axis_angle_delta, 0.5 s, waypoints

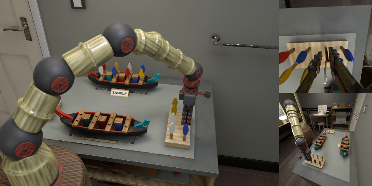R 507 -525 124, -1 1 -100, -100 2 1, 20. Base. Camera -439 -461 966, 79 14 -59, 16 -99 -1

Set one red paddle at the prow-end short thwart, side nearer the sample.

position: 0.0 0.0 0.0; gripper: 0.0
